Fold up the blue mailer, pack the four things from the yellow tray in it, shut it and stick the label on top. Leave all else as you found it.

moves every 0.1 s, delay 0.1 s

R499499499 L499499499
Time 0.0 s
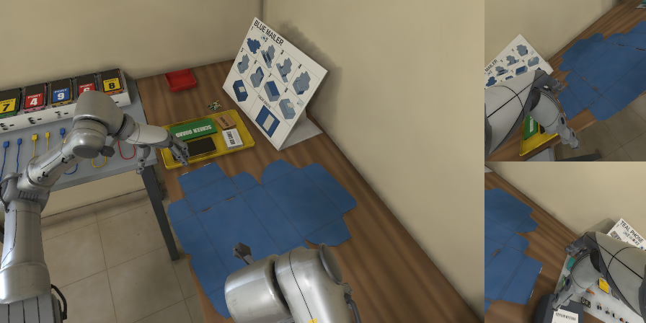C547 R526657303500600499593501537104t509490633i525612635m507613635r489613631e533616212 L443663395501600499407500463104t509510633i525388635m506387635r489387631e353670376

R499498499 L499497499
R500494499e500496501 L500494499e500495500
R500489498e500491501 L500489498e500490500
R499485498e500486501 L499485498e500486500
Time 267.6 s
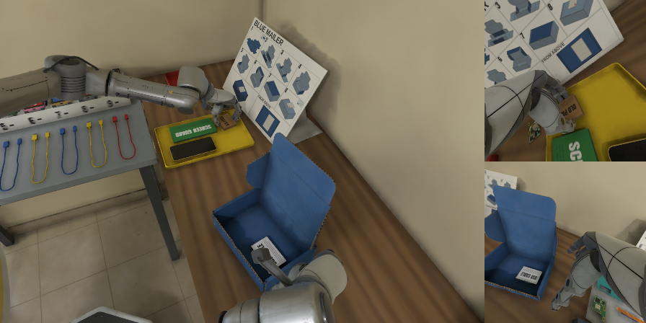C547 R524651317477591535586501552074t509490633i516612634m507547580r489544571e493609198 L482692476501600502415502448047t513481634i525418635m507418635r489455561e376623440

Lt501482497i500509499
Lt500482497r500498499
Lt500482497
Lt500482497
Lt500482497
Lt500482497
Lt500482497
Lt500482497
Lt500482497
Lt500482497
Lt500482497
Lt500482497
Lt500482497
Lt500482497
Lt500482497
Lt500482497
Lt500482497
Lt500482497
Lt500482497
Lt500482497
Lt500482497
Lt499482497
Lt499482497
Lt499482497
Lt499482497
Lt499482497
Lt499482497
Lt499482497
Lt499482497
Lt499482497
Lt499482497
Lt499482497
Lt499482497
Lt499482497
Lt499482496
L499492499t499482496
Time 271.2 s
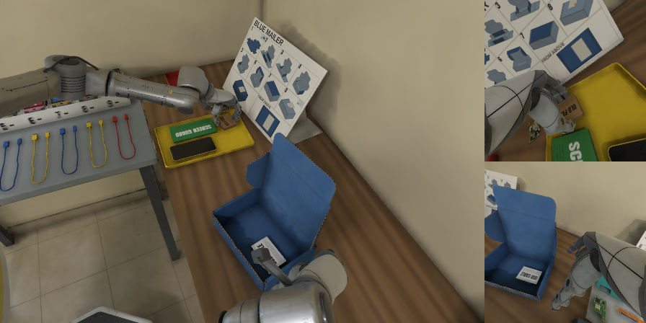C547 R524651317477591535586501552074t509490633i516612634m507547580r489544571e493609198 L482692476501600502415502448047t513481634i526418636m507418635r489453560e376623440

L498479499t499482496
L498467497t499482497
L497463491t499482497
L495466480500499500500t499482497
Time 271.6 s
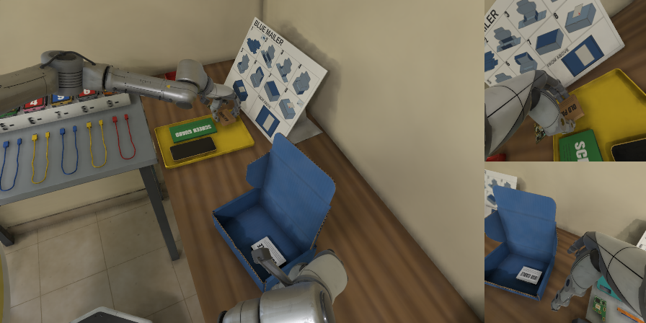C547 R524651317477591535586501552074t509490633i516612634m507547580r489544571e493609198 L482683475501600503415502448047t513481634i526418636m507418635r489453560e373618443

L492476463500498501500t499482497
L490485449500497501500t499482497m500508498
L489490443499497500500t499482497e492501501
L490492441499497500500t498482497
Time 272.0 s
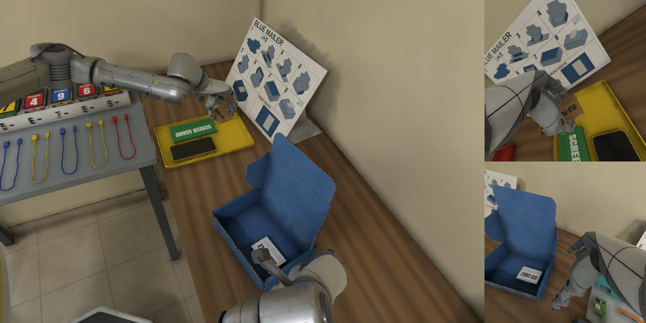C547 R524651317477591535586501552074t509490633i516612634m507547580r489544571e493609198 L478674459501600503417503445047t513481634i526418636m507418635r489453560e366616444

L491493442499496501500t498482497
L491494442499496501500t498482497
L490494443499497501500t498482497
L489494443500497501500t498482497
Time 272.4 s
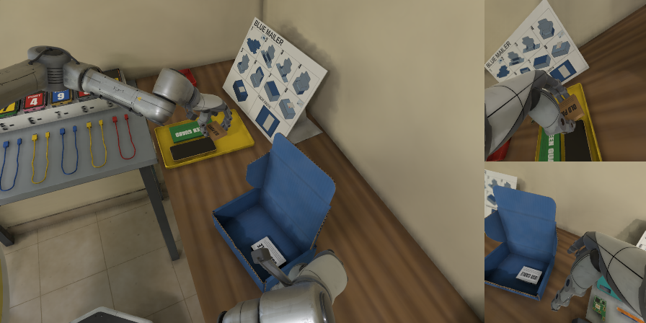C547 R524651317477591535586501552074t509490633i516612634m507547580r489544571e493609198 L475671435501600503420503440047t513481634i526418636m507418635r489453560e367620443

L490493444500497501500t498482497e517510494
L490494442499497501500t498482497e522511492
L490494442499496501500t498482497
L490495441t498482497
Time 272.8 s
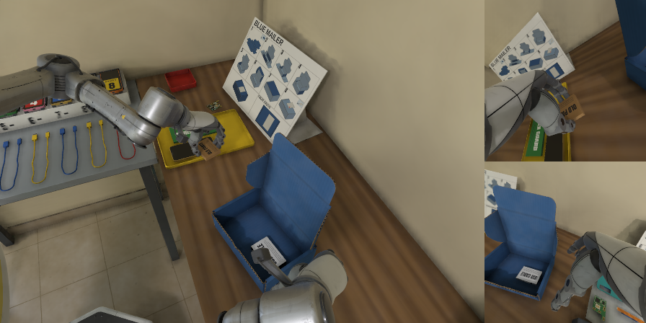C547 R524651317477591535586501552074t509490633i516612634m507547580r489544571e493609198 L470668411501600503423503436047t513481634i526418636m507418635r489453560e374625440

L492494441500498501500t498482497
L498495442t498482497e541516479
L508496442t498482497e548514474
L518498444500503501500t498482497e550512470
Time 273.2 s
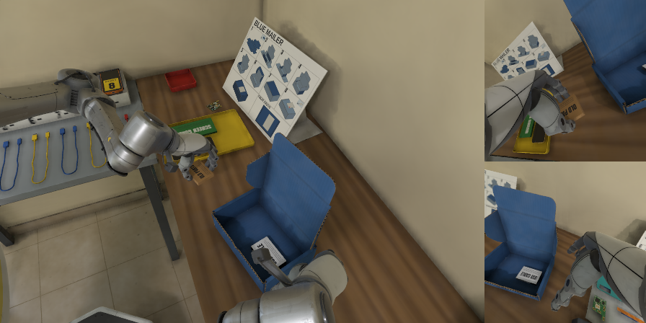C547 R524651317477591535586501552074t509490633i516612634m507547580r489544571e493609198 L469666387501600503425503434047t513481634i526418636m507418635r489453560e390632431

L527500447500505501500t498482497e550508468
L532501451499506501500t498482497e547504468
L534501454499506500500t498482497e543501468
L537502465500505500500t498482497e536497471
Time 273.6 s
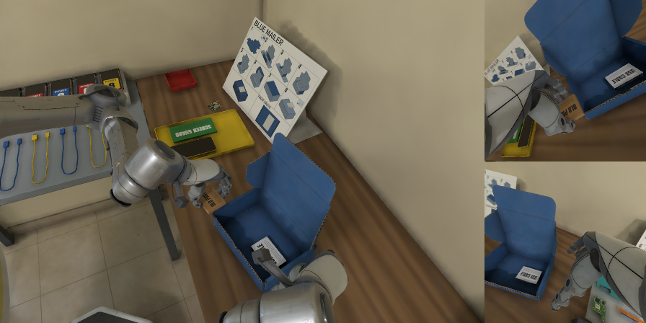C547 R524651317477591535586501552074t509490633i516612634m507547580r489544571e493609198 L481667366500600503421501439047t513481634i526418636m507418635r489453560e410635417

L544503484500504499500t498482497e528493478
L543509500t498482497e517494487
L532521508499501499500t498482497e507501492
L520532508t498482497e499509494
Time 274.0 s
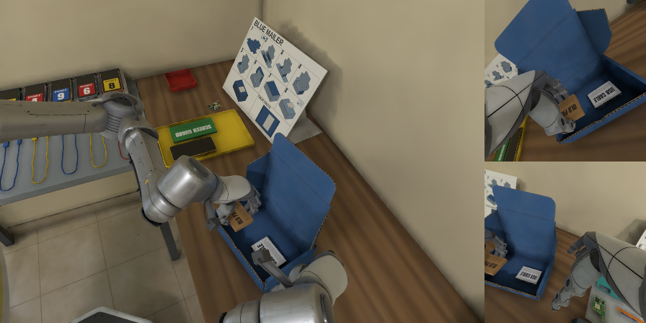C547 R524651317477591535586501552074t509490633i516612634m507547580r489544571e493609198 L498670359499600503418501443047t513481634i526418636m507418635r489453560e419633410

L509538507t498482497e494515496
L503537505t498482497e492516496
L501531504t498482497e493514496
L501525504t498482497e494511497
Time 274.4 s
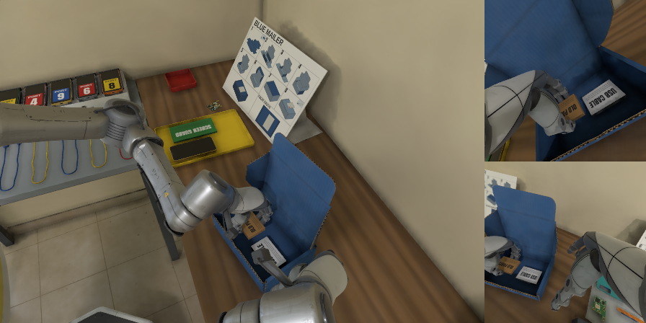C547 R524651317477591535586501552074t509490633i516612634m507547580r489544571e493609198 L503685361499600503418501443047t513481634i526418636m507418635r489453560e417638408

L499520503t498482497e495509498
L498513502t498482497
L498505501t498482497
Lt498482497
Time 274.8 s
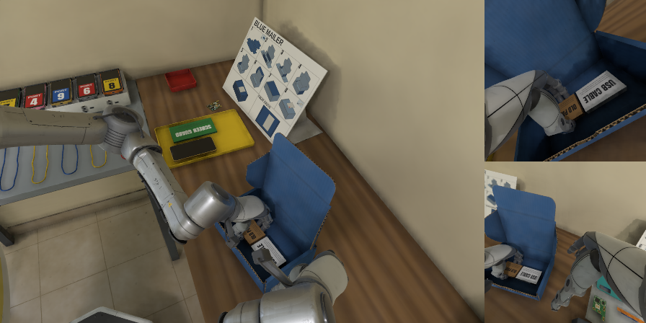C547 R524651317477591535586501552074t509490633i516612634m507547580r489544571e493609198 L503693362500600503418501443047t513481634i526418636m507418635r489453560e415641407

Lt498482497
Lt498482497
Lt498482497
L499499501t498482497
L499499502t498482497
Lt498482497
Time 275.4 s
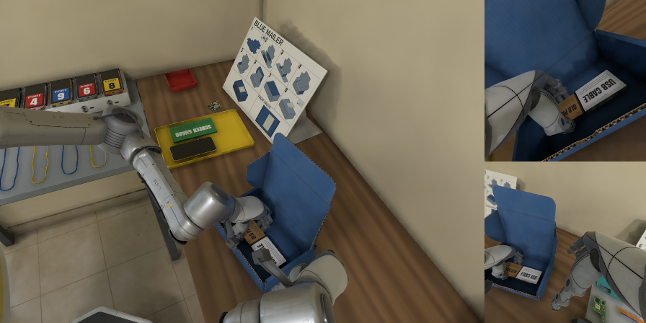C547 R524651317477591535586501552074t509490633i516612634m507547580r489544571e493609198 L503693362500600502418501443047t513481634i526418636m507418635r489453560e415641407

Lt498482497
Lt498482497
Lt498482497
Lt498482497
Lt498482497
Lt498482497
Lt498482497
Lt498482497
Lt498482497
Lt498482497
Lt498482497
Lt498482497
Lt498482497
Lt498482497
Lt498482497
Lt498482497
Lt498482497
Lt498482497
Lt498483497
Lt499492499i499504499m500504499
Lt500501500i500499500m500500501
Lm500499500
Li500499500
Lt500500499i500499500m500499499
Lt500501500i500498500m500498500
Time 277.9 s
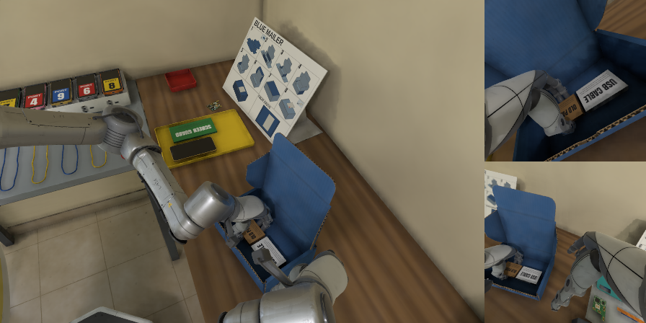C547 R524651317477591535586501552074t509490633i516612634m507547580r489544571e493609198 L503693363500600502418501443051t513483634i526417635m507417635r489453560e415641408

Lt499505500i500495500m500494500r500501501
Lt499506500i500494500m500494500r500502505
Lt499504500r500501506
Lt500501500r500501506
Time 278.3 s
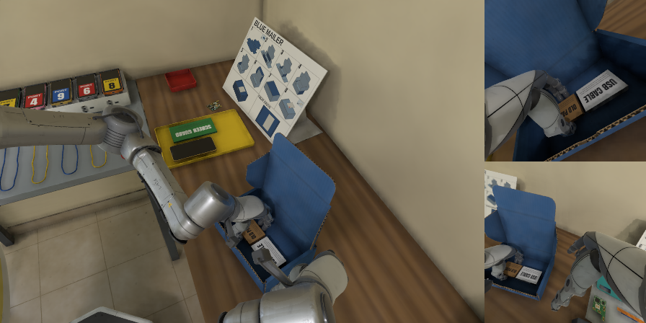C547 R524651317477591535586501552074t509490633i516612634m507547580r489544571e493609198 L503693363500600502418501443061t512488634i526411636m507411635r489455563e415641408

Lr500501506
hold
Lr500501503
hold
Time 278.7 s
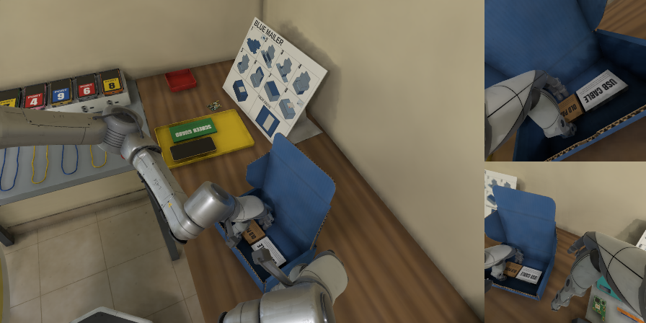C547 R524651317477591535586501552074t509490633i516612634m507547580r489544571e493609198 L503693363500600502418501443062t512488634i526410635m507410635r489456571e415641408

hold
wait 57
L498484500t500501500i500499500m500499500
L496468499t499504500i500495500m500496500
L495458497t499507500i500492500m500492500e507483506
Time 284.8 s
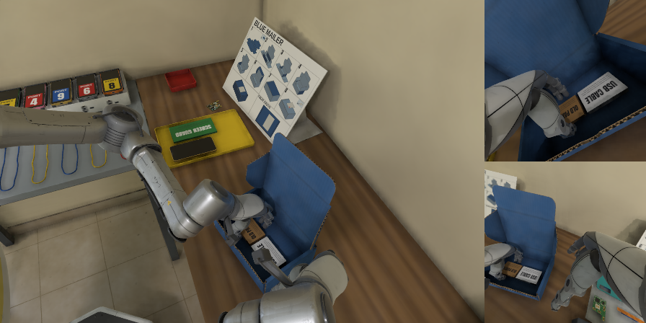C547 R524651317477591535586501552074t509490633i516612634m507547580r489544571e493609198 L503686362500600502418502443065t512490634i526409636m507409635r489457571e416639409

L492456495t498510500i500490500m500490500e508481506
L485457492t499509500i500491500m500491500e506484506
L474463491
L462476496500499500500
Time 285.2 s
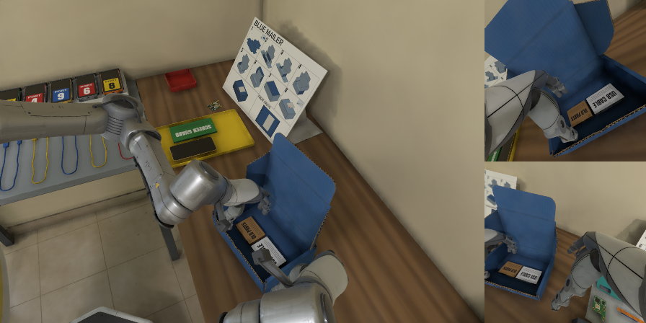C547 R524651317477591535586501552074t509490633i516612634m507547580r489544571e493609198 L498671360501600502418502443085t510499634i526398636m507398635r489457571e417634411

L453490505500498501500
L454497523500496501500e470505523
L460498538500494501500e464500529
L464499546500493501500e459497531
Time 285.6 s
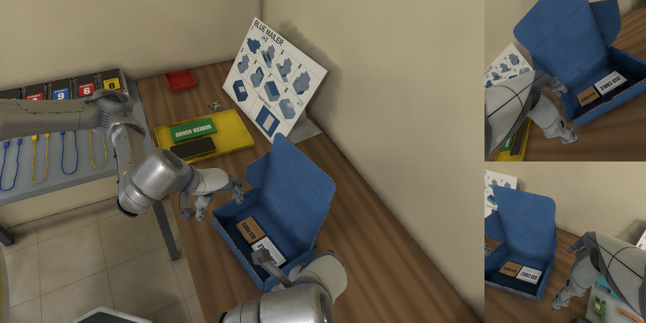C547 R524651317477591535586501552074t509490633i516612634m507547580r489544571e493609198 L479666368501600502421502439088t510501634i526397636m507397635r489457571e405635421

L466499548500493501500e457495529
L471499550500490501500e459494525
L476499551500486501500e464494520
L482500548499483501500e471496514
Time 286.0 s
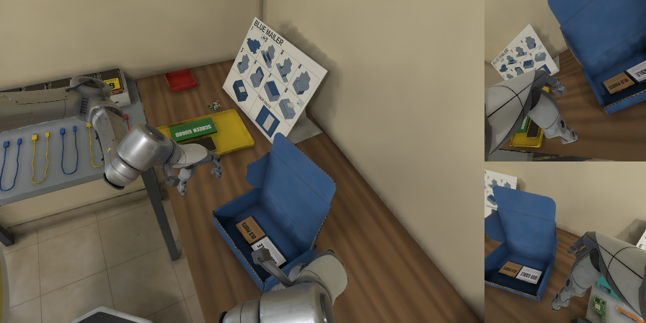C547 R524651317477591535586501552074t509490633i516612634m507547580r489544571e493609198 L467666388501600501431501428088t510501634i526397636m507397635r489457571e387633432

L487501544498481500500e477497510
L491502541498480500500e484494508
L493504539499481500500e489484511
L495504538499481500500e493475513
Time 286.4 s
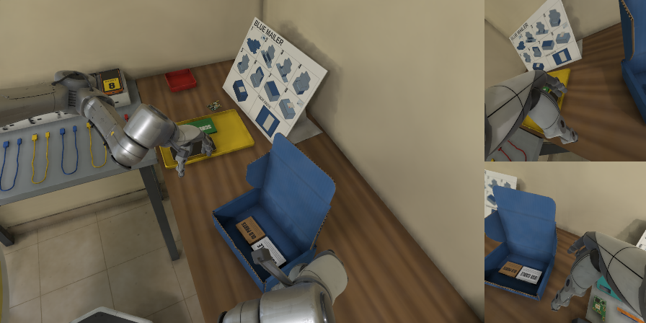C547 R524651317477591535586501552074t509490633i516612634m507547580r489544571e493609198 L464667404500600498451499413088t510501634i526397636m507397635r489457571e380631435

L495504539499481500500e493479511
L494503539498481500500e493489506
L494504538498481500500e494489506
L494504539498481500500e496485506
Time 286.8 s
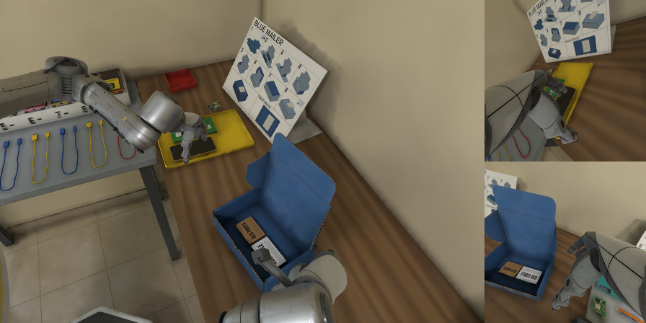C547 R524651317477591535586501552074t509490633i516612634m507547580r489544571e493609198 L462669423501600495480495402088t510501634i526397636m507397635r489457571e375622440

L494504540499481500500e497490504
L494503539499481500500e498495502
L494504538499480500500
L495503538498480499500
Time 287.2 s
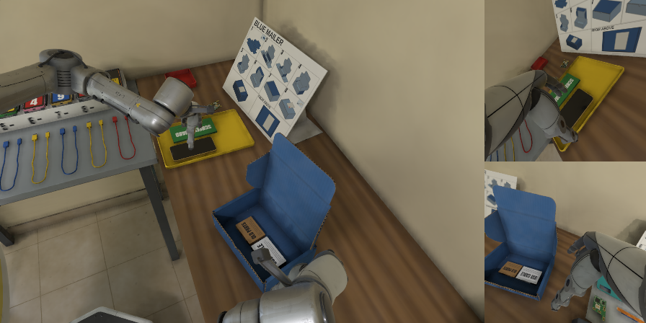C547 R524651317477591535586501552074t509490633i516612634m507547580r489544571e493609198 L460671440502600493509493401088t510501634i526397636m507397635r489457571e374619442

L494503537498481499500
L494503536499483500500
L495503531499485500500
L497501518500490500500
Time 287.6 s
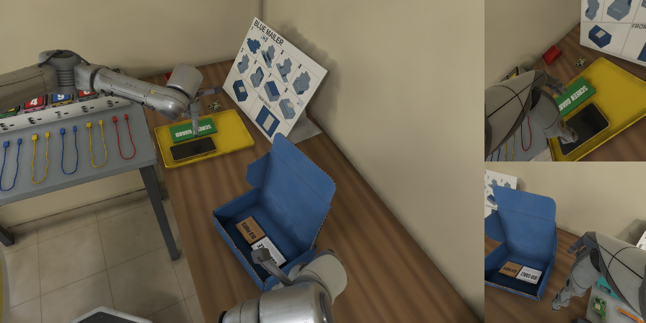C547 R524651317477591535586501552074t509490633i516612634m507547580r489544571e493609198 L458673455505599490534489406088t510501634i526397636m507397635r489457571e374620442

L498499506
hold
hold
hold
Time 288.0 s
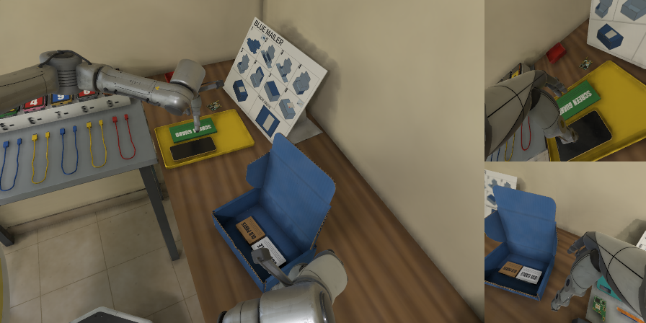C547 R524651317477591535586501552074t509490633i516612634m507547580r489544571e493609198 L458673457505599491537490408088t510501634i526397636m507397635r489457571e374620442

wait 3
L500500498
hold
L499499499
hold
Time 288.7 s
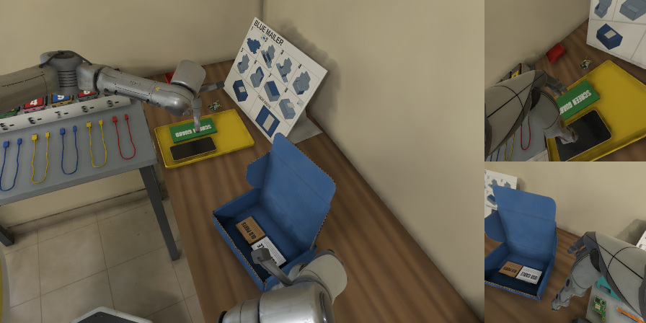C547 R524651317477591535586501552074t509490633i516612634m507547580r489544571e493609198 L458673457505599491537490408088t510501634i526397636m507397635r489457571e375620441

hold
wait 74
L499512500
L498525500e502510496
L498533500e502512495
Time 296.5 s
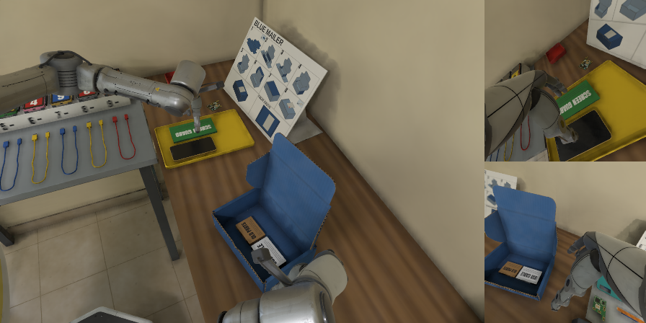C547 R524651317477591535586501552074t509490633i516612634m507547580r489544571e493609198 L458677457505599491537490408088t510501634i526397636m507397635r489457571e375622441

L499532500
L500526499
L501518498
L506508499
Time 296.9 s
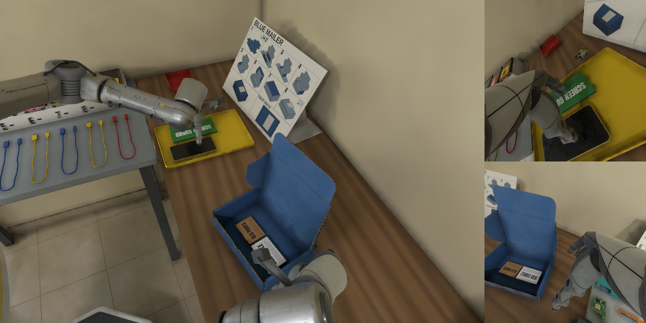C547 R524651317477591535586501552074t509490633i516612634m507547580r489544571e493609198 L458689457505599491537490408088t510501634i526397636m507397635r489457571e375627439

L512504499
L516504500
L517504501i500501500
L518504500i500501500
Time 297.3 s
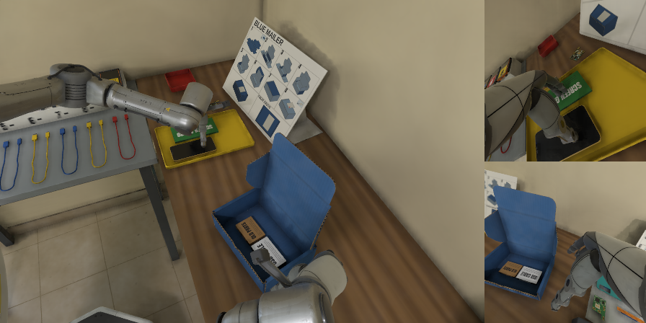C547 R524651317477591535586501552074t509490633i516612634m507547580r489544571e493609198 L463690457504600493537492408089t510501634i526396635m506397634r489457571e382628437

L517504499m501501502
L511504498i500501500
Lm502501502
L500504499m502502502
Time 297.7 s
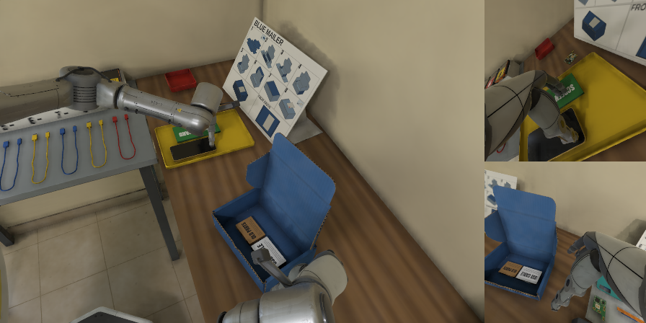C547 R524651317477591535586501552074t509490633i516612634m507547580r489544571e493609198 L469690457504600493538492408089t510501634i526397635m506396635r489457571e386628435

hold
Lm502502501
hold
Lm502502501
hold
Lm503503501
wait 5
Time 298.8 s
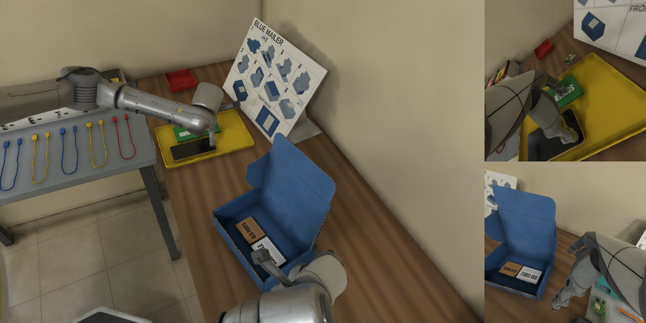C547 R524651317477591535586501552074t509490633i516612634m507547580r489544571e493609198 L469690457504600493537492408088t510501634i526397635m507397636r489457571e386628435

Lm501502502
hold
Lm500502502
Lm500502501
hold
hold
hold
hold
hold
Lm500501501
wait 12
Lm500501500
hold
hold
hold
hold
Lm500502502
hold
hold
hold
Lm501502501
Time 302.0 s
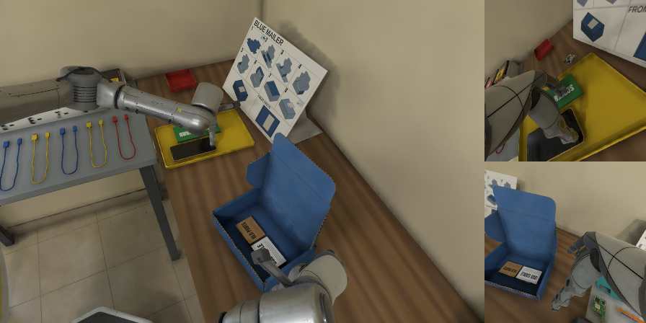C547 R524651317477591535586501552074t509490633i516612634m507547580r489544571e493609198 L469689457504600493537492407088t510501634i526397635m507397636r489457571e386628435

hold
hold
hold
hold
hold
hold
hold
hold
Lm500501502
hold
hold
hold
hold
hold
Lm500501501
hold
hold
hold
Lm500501500
hold
hold
hold
hold
Lm501502501
hold
hold
Lm500502502
hold
hold
hold
hold
hold
hold
hold
Lm501501501
hold
hold
hold
hold
Lm500501501
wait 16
L496496498
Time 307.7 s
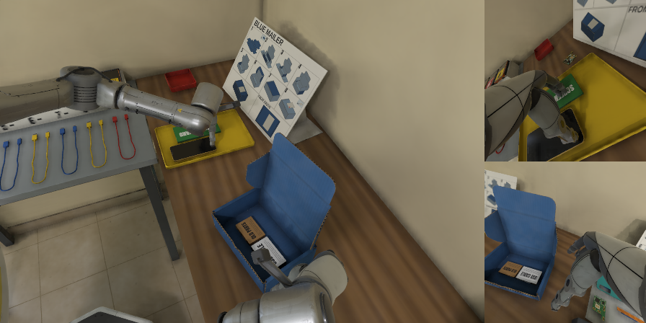C547 R524651317477591535586501552074t509490633i516612634m507547580r489544571e493609198 L469690457504600493537492407088t510501634i526397635m507397635r489457571e386628435

L491488497e491494506
L477488495498500499500m500501500e478494510
L464492492498500499500m500499499e467497511
L457496490498500499500e461497511
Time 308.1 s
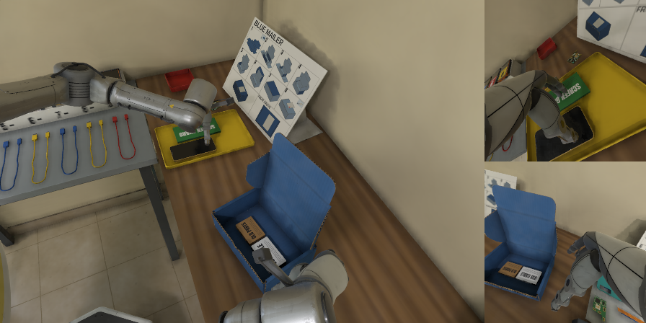C547 R524651317477591535586501552074t509490633i516612634m507547580r489544571e493609198 L460686455505599491537490408087t510501634i526397635m507398636r489457571e377626439

L456497489498500499500
L455498490498500500500
L457500491498500500500
L466504493498500500500
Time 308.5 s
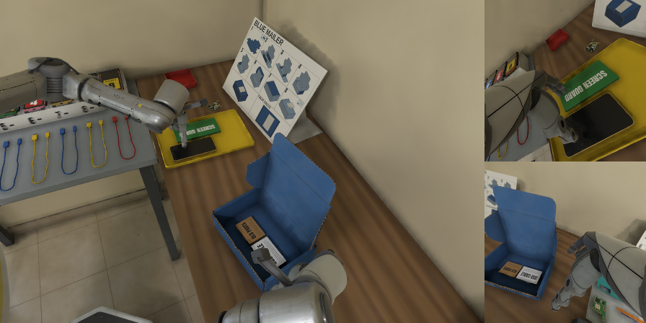C547 R524651317477591535586501552074t509490633i516612634m507547580r489544571e493609198 L443686451507599490536488408088t510501634i526397635m507397635r489457571e359624442

L477509495
L491511498499500501500
L501510500
L508505502
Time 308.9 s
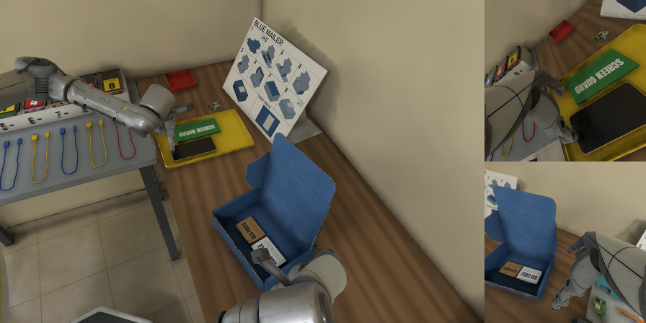C547 R524651317477591535586501552074t509490633i516612634m507547580r489544571e493609198 L437690450507599488536486408088t510501634i526397635m507397635r489457571e355626442

L512501503e514501499
L514499504e517500499
L516498504e518500499
L518499504e519504497
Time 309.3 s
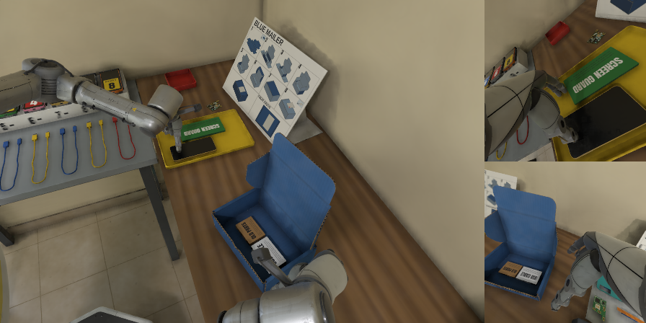C547 R524651317477591535586501552074t509490633i516612634m507547580r489544571e493609198 L443690452506599488536486408088t510501634i526397635m507397635r489457571e360626441

L519499505e520503497
L518499505
L518499505
L518499504
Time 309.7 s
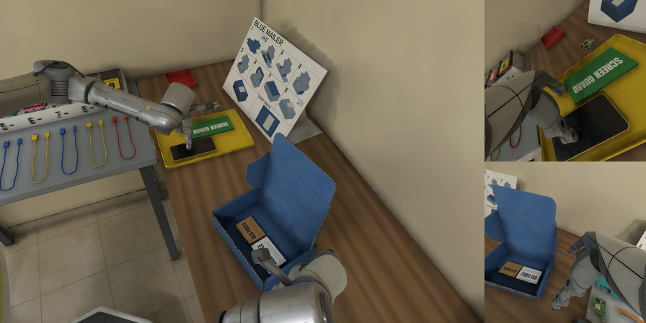C547 R524651317477591535586501552074t509490633i516612634m507547580r489544571e493609198 L452690454506599488536486408088t510501634i526397635m507397635r489457571e368627440

L517497504
L510490502
L505483503501500500500
L512484512503500501500
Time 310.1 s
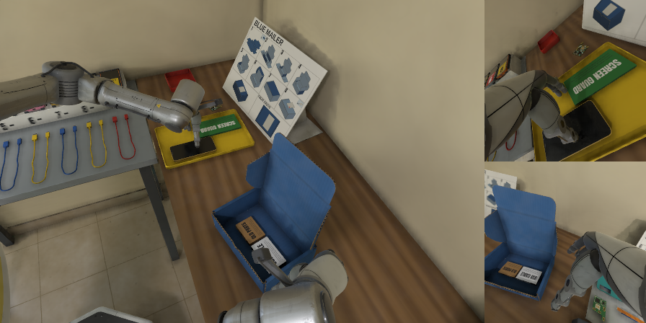C547 R524651317477591535586501552074t509490633i516612634m507547580r489544571e493609198 L457687455506599488536487408088t510501634i526397635m507397635r489457571e373626440

L523490523505500503500
L532494529506500504500
L533495530507500504500e545491488
L529495526507501503500
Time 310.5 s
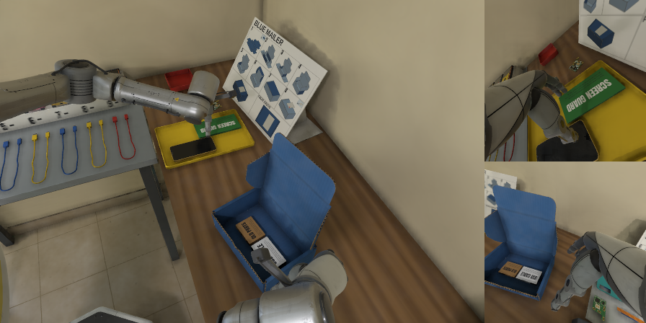C547 R524651317477591535586501552074t509490633i516612634m507547580r489544571e493609198 L469684467500600495537495407088t510501634i526397635m507397635r489457571e388623436

L524494522506501503500
L513496513504500501500
hold
hold
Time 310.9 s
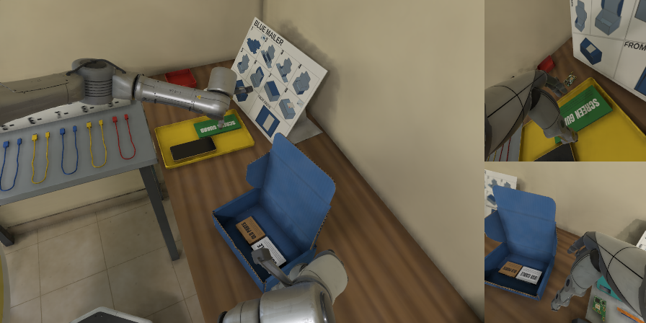C547 R524651317477591535586501552074t509490633i516612634m507547580r489544571e493609198 L475683473497600500537501407088t510501634i526397635m507397635r489457571e397621433

hold
hold
hold
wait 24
L499510501
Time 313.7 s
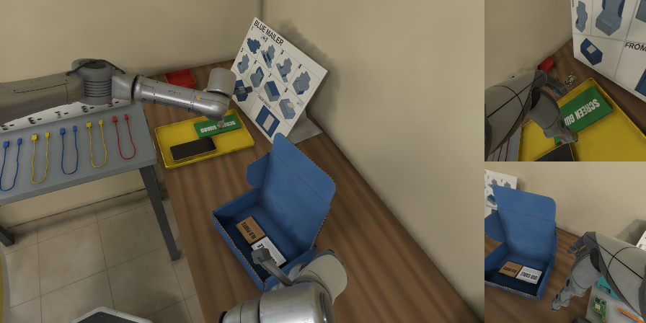C547 R524651317477591535586501552074t509490633i516612634m507547580r489544571e493609198 L475683473498600501536501407088t510501634i526397635m507397635r489457571e397621433

L498521502501499500500
L498524501
L500518500500500500500
L499509500
